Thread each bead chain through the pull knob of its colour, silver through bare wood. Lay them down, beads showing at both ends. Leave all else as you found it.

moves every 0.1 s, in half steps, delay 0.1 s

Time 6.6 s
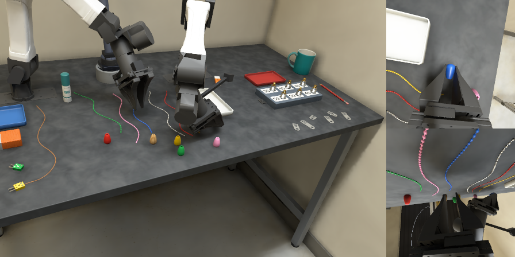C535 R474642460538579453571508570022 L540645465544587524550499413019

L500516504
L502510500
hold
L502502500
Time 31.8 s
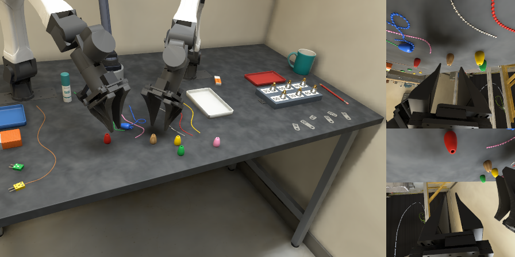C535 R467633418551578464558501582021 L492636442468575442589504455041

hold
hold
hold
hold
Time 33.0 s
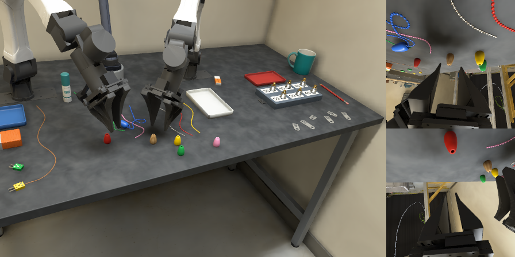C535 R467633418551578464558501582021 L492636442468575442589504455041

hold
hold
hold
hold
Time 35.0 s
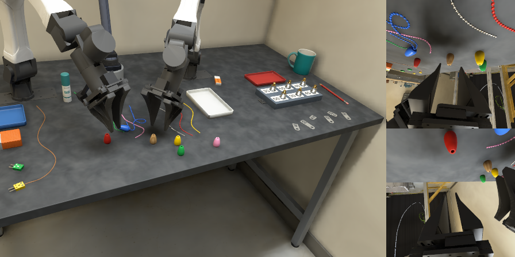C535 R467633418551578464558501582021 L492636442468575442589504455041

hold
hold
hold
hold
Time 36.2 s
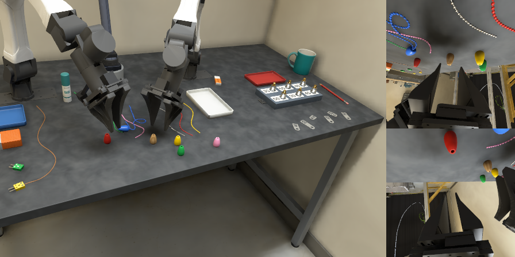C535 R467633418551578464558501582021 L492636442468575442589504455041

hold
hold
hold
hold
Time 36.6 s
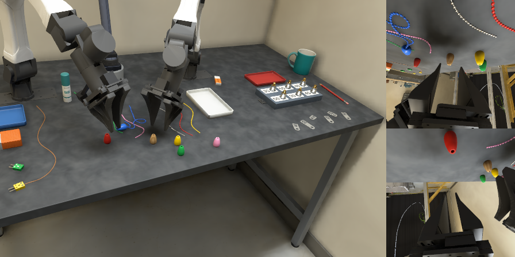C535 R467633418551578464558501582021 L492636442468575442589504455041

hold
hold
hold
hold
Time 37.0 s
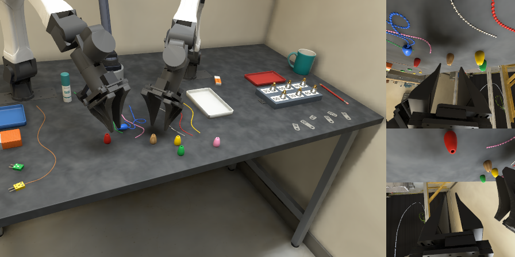C535 R467633418551578464558501582021 L492636442468575442589504455041

hold
hold
hold
hold
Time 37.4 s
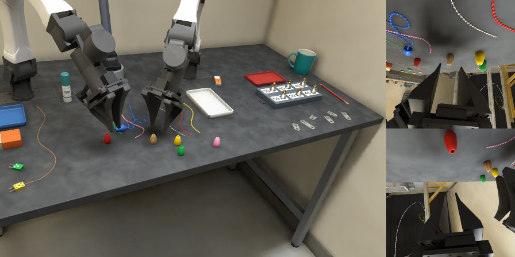C535 R467633418551578464558501582021 L492636442468575442589504455041

hold
hold
hold
hold
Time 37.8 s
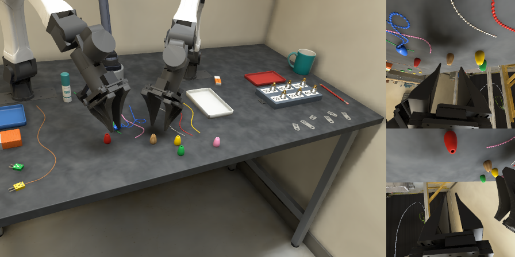C535 R467633418551578464558501582021 L492636442468575442589504455041

hold
hold
hold
hold
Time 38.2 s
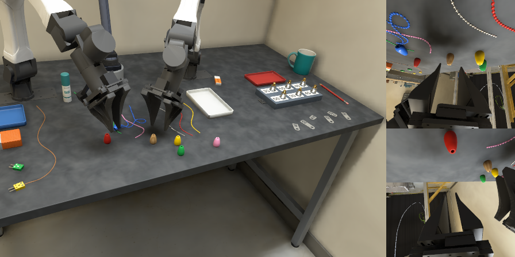C535 R467633418551578464558501582021 L492636442468575442589504455041

L493512493498500504497
L489528485498500504495
L486544477496500504500
L486548475496500504500
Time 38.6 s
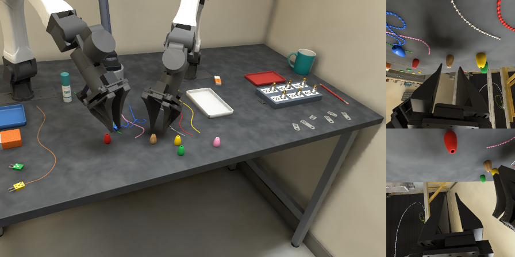C535 R467633418551578464558501582021 L490641439467573441589504455036

L488540479
L489528485
L493514491
hold
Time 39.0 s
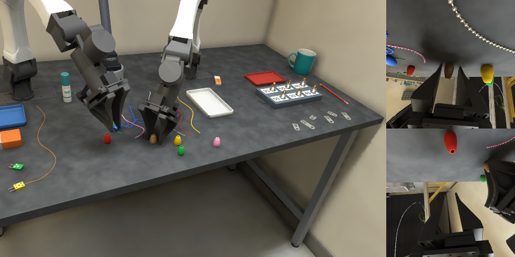C535 R467633418551578464558501582021 L489645437467573440589505456036

L496504498500500502482
L496504498
hold
L498504500500502502497
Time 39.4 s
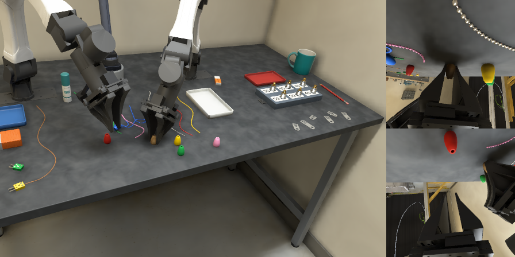C535 R467633418551578464558501582021 L489645436466572439590505456019

hold
L496506502
L498506502502500500496
L498506504502500500508
hold
L500506504
L500506504
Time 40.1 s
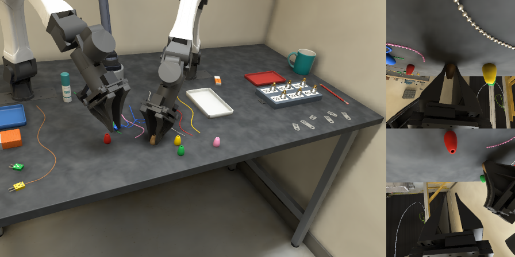C535 R467633418551578464558501582021 L489645436466572439589505455019

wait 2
L500490504
L503470506504500498500
L517446514511502493500
L536434526517504486500
L570452545535510473500
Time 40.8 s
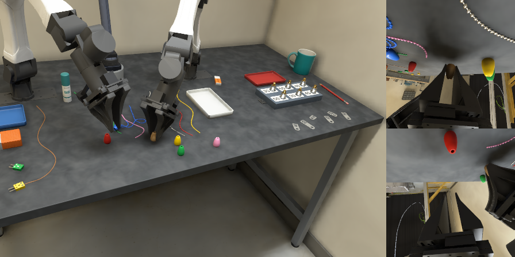C535 R467633418551578464558501582021 L490639438467575443589504455019

R502502502 L598478562548514462500
R512504519500510502500 L616498572559518455500
R526504541498524504500 L619504574561518454500
R551504577495542506500 L621506574563518454500
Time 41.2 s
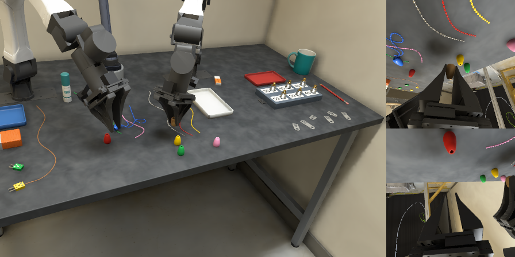C535 R468633420549578462560501580021 L508635448484594471585498447019

R570506607493556507500 L623508574563518454500
R585506623491566509500 L623510574563518454500
R588508627491568509500 L621510574563518454500
R583518621491566507500 L621510576558516457500
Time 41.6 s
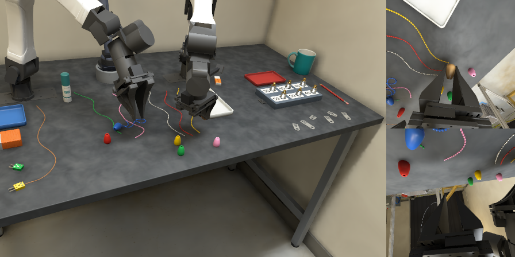C535 R483633439529578444584507554021 L532637462513599511577497437019

R572528605493558505500 L617512574550514465500
R551534575496544504500 L596528562532510477500
R528530545498528504500 L570544545
R512520521 L542556524504502496500
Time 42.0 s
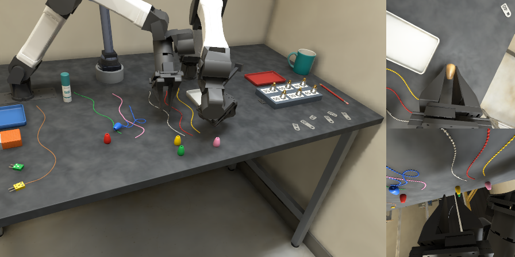C535 R496638457505576435597511521021 L553642475534587535572500430019

L519554510
L508542501
L504526500500500500539
L500514496500502500500
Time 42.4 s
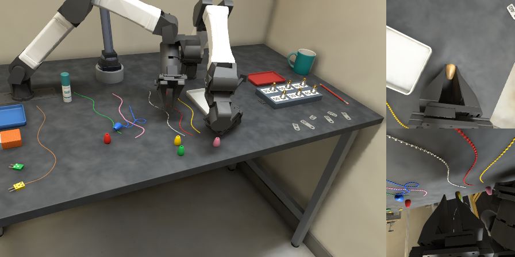C535 R497639458504576435597512519021 L555649476535587535571500430019

hold
hold
hold
L506504484487502505500
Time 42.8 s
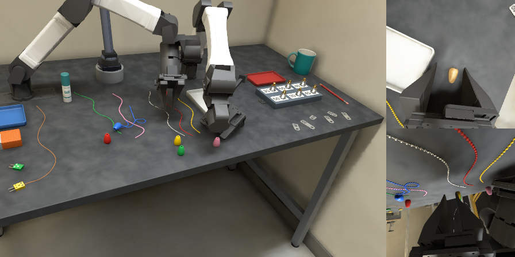C535 R497639458504576435597512519021 L555649477535586538571502430058

L504498482483502508500
L504498482
L501500488491500505500
hold
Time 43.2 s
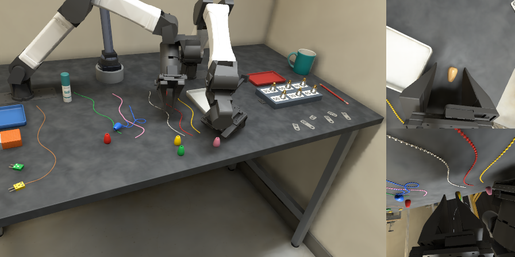C535 R497639458504576435597512519021 L555649476531589532571500430058

L499500494496500502500
hold
R500502500 L500500496498502500491
R500514498 L500498496
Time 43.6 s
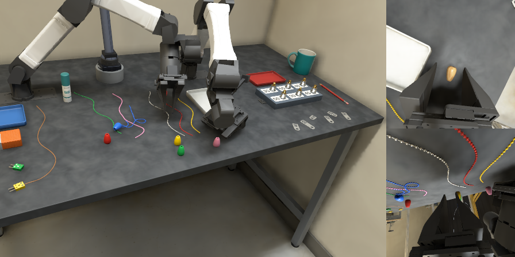C535 R497639458504576435597512520021 L555649475531590531571500430058

R500528496 L500496496498500500483
R500538496
R500542496 L498496496498500500493
R500536498
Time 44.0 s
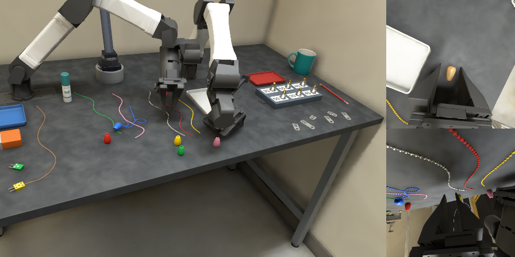C535 R497644458504576435597512519021 L555649475531590531571500430034

R500528500 L498496498
L498494498
R500510498 L498494498500500498500
R500510500500500500485 L498496498500500498483
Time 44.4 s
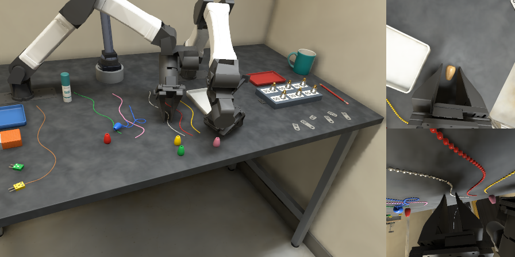C535 R496648458504576435597512519021 L555648475531590530571499429034

hold
L500498502500500500500
R502510500502502498500
hold
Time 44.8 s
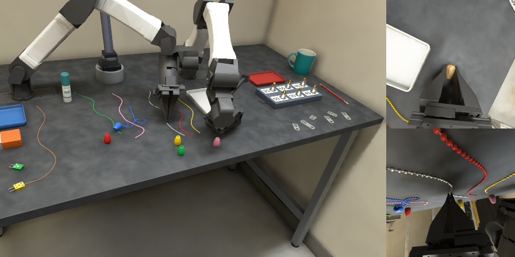C535 R496648458504575434597512519003 L554648475531590530571499429019

hold
R504508500502500498500 L500492500
R504504500502496498500 L500484500
R504500500502484498500 L500472498493500505500
R504496502504468496500 L500460496485500513500
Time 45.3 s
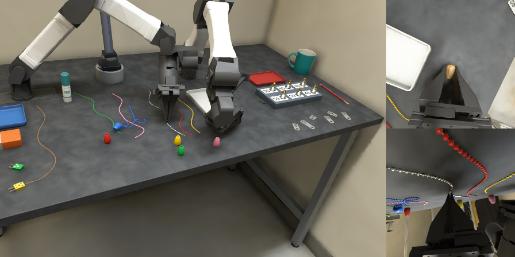C535 R496648458506575434597512523003 L555646474531591529571499430019

R502488502507446495500 L497448494474498522500
R502480502507426493500 L488444495465496531500
R504474502505410490500 L466450497458496536500
R504472504505402488500 L444460499454498540500
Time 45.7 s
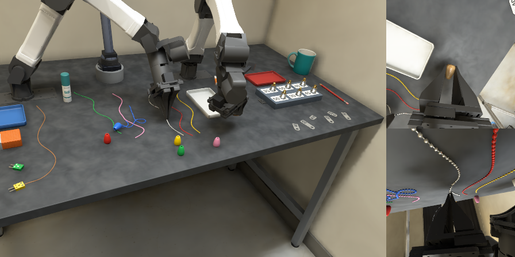C535 R496645459539577451574505567003 L551635474510599507573497432019

R503470506505398488500 L430474499454496540500
R505466509507396489500 L422484496452496542500
R507462507507396487500 L420490496452496542500
R506462505505402486500 L422492498452496542500
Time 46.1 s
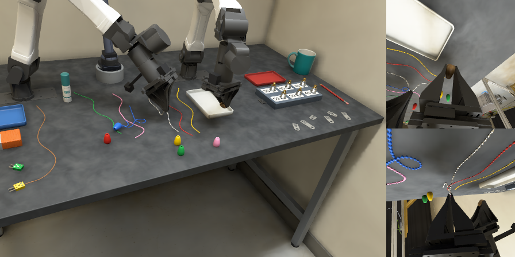C535 R497640460563576485525498597003 L539632474487597481575497434019

R504462504505414486500 L424492499452496542500
R502466504505428488500 L426494501452496542500
R502472502503450492500 L424494501452496542500
R502480500503470494500 L425494503454496542500
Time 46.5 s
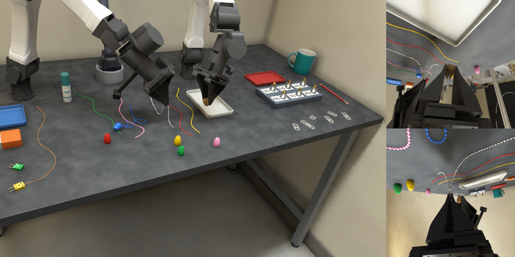C535 R497634461567572519478495597003 L524631474464580453578498437019

R502488500 L427492503454496540500
R502490502 L431494503458496538500
R502490502500496500500 L434496500465498531500
R500492502 L436498494474500524500
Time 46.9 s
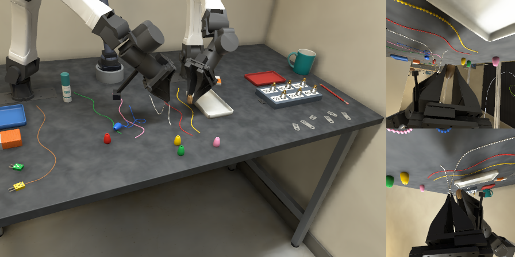C535 R498632461567571523472495596003 L510630475448552433579501439019

R500492502500498500500 L445500483485500515500
R498490502 L456500476
R498482502500498498500 L467500471498500504500
R498470500502496496500 L472502473
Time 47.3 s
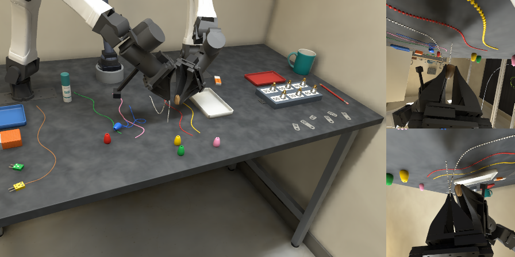C535 R497630461567571523472495596003 L503630471445547431579502439019

R498454500505494490500 L478500474
R500442500505492486500 L484500476
R502432500506492484500 L490500481
R504428500508490485500 L491500487
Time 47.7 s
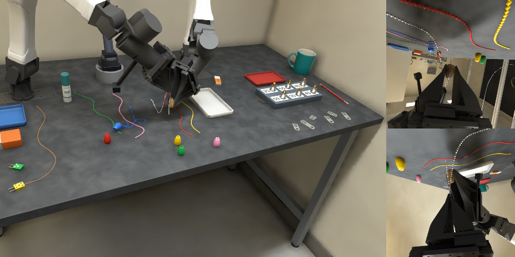C535 R498621461571565528468495594003 L499631467445546431579503439019

R502432500508490485500 L495498491
R502442500505492486500 L499496494
R500458500
R498474500503496494500
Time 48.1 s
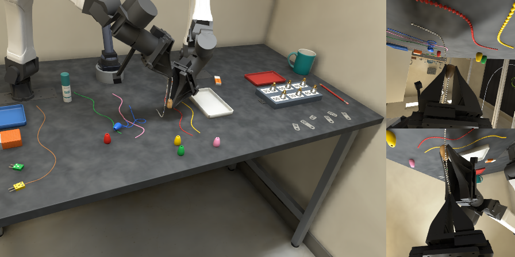C535 R498610460575558533463494593003 L498631467445546431579502439019

R498486502
R498492502
hold
hold
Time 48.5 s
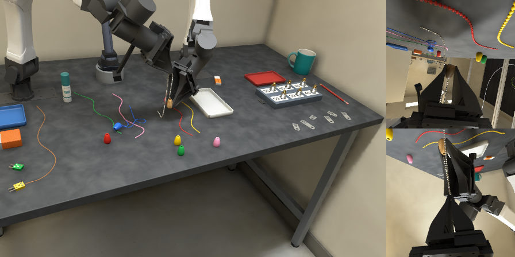C535 R498609460575557534462494592003 L498631466445546431579502439019

hold
hold
hold
hold
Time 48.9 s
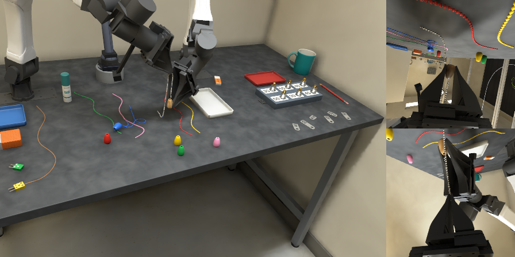C535 R498609460575557534462494592003 L498631466445546431579502439019

hold
hold
hold
hold
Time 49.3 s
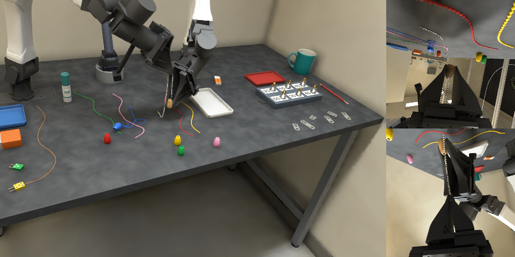C535 R498609460575557534462494592003 L498631466445546431579502439019

hold
hold
hold
hold
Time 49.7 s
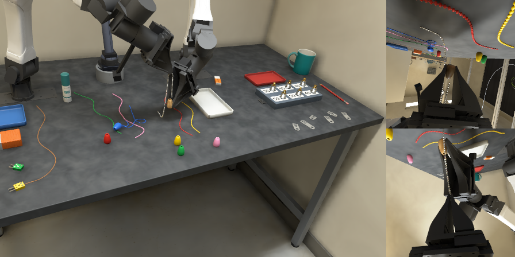C535 R498609460575557534462494592003 L498631466445546431579502439019

hold
hold
hold
hold
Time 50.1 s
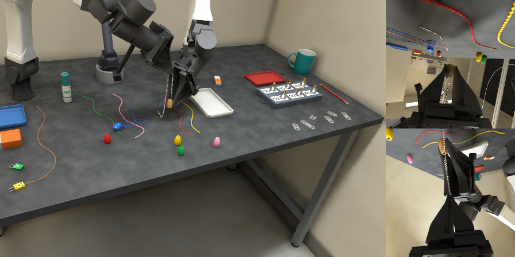C535 R498609460575557534462494592003 L498631466445546431579502439019

L504498496500498498500
L506496499500496498500
L508496501500496496500
L508496501500496496500
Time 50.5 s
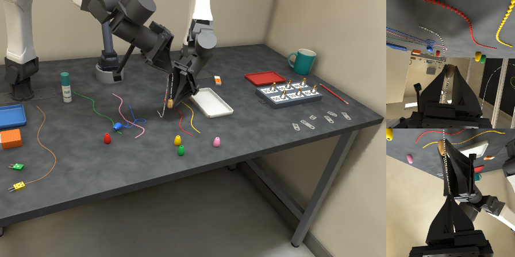C535 R498609460575557534462494592003 L499630466446547430580502440019

L508498501500496498500
hold
hold
hold
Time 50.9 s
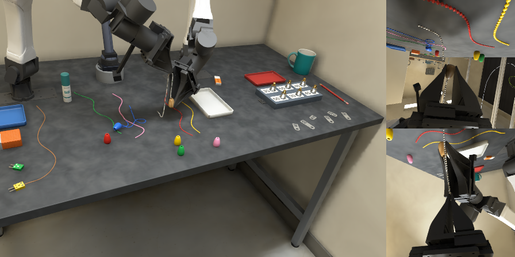C535 R498609460575557534462494592003 L500630466447547429581501441019

hold
L498496498498500500500
L498490498496502500500
L498482496492500499500
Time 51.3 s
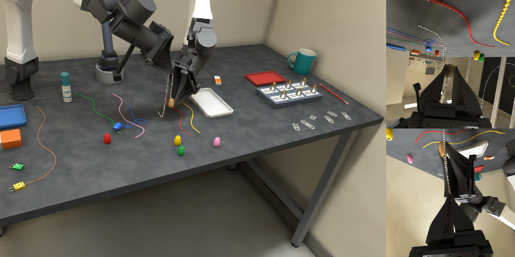C535 R498609460575557534462494592003 L500629466447547429580500440019

R498498502 L498476496492500499500
R498504500 L500480496492500499500
R500514496 L502488496
R501532492 L503492494
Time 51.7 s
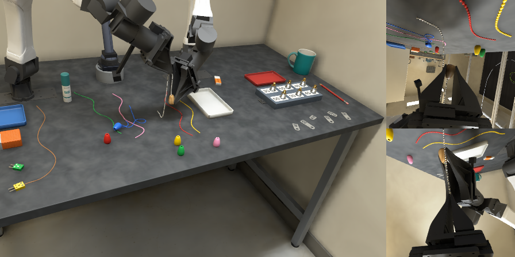C535 R498610460575557534462494592003 L500626466447544427580498440019

R501548488 L503494492
R501558486 L501496488
R501558488 L501500486
R501546490 L501498488
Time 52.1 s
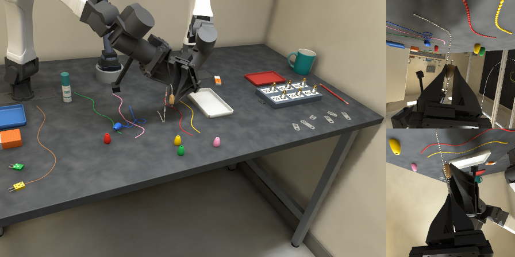C535 R498619458575557534462493592003 L500626464447544427580498441019

R501532494 L501498490
R502516496
hold
hold
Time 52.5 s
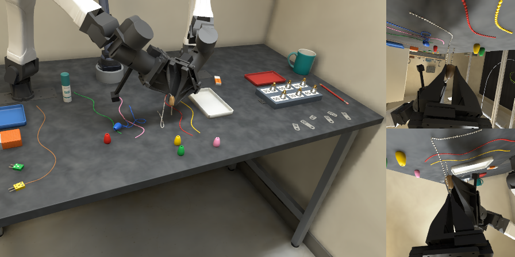C535 R498623457575557534462494592003 L500626463447544427580498441019

hold
hold
hold
hold
R502502500500498498507
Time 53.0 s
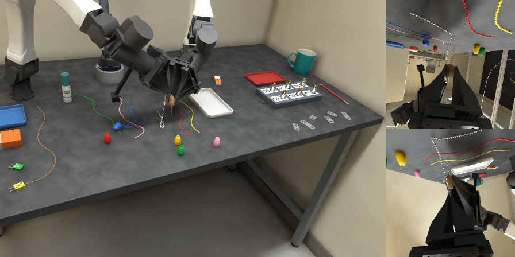C535 R498623457575557534462494592003 L500626463447544427580498441019

hold
R502500502 L500494498
hold
R492494495498506502500 L498496498
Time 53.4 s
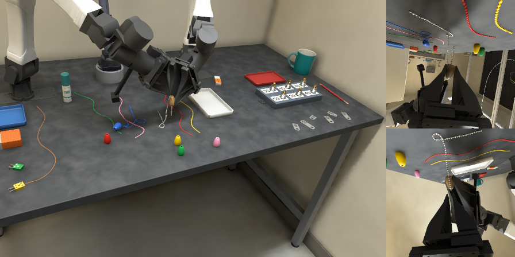C535 R498624457575557535462493592009 L500626463447544427580498441019

R473486487498516504500
R437482470499534510505 L500498498503504492500
R397486446498556516500 L500502498512510479500
R367504425500574522508 L500512496526518456500
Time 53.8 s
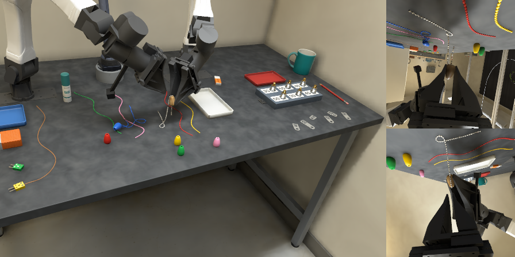C535 R491621453577560523476493597014 L500626463447546429579496439019

R352526411500582524500 L498524500539528431500
R344542406501586526509 L498534504551538413500
R340550406503588526500 L497544510558542403500
R352548415504582524509 L497548514560544399500
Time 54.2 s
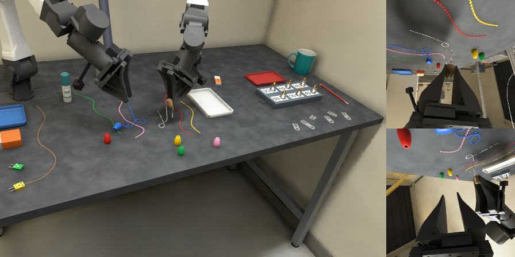C535 R461627434567571478536495593028 L499632463471586459557481420019

R368540427504570522500 L496548516562544400500
R395530444502554518503 L497546510560544403500
R431518467503536512500 L504544496553540413500
R461512484503520506500 L510540481541534428500
